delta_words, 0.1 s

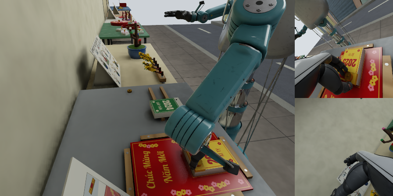R 165 119 1139, -60 -3 -80, -80 -1 60, 96, tips 15 -12 123, 21 106 124, 4 106 125. L 140 403 306, 0 100 0, -50 0 -87, 32, tips 14 -24 124, 24 -72 126, 6 -69 125. Base. Camera 459, 0 54 84, 100 0 0

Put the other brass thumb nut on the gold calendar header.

R right 0 L right 0 open 6t501504500i500498500m500497501 B500500500
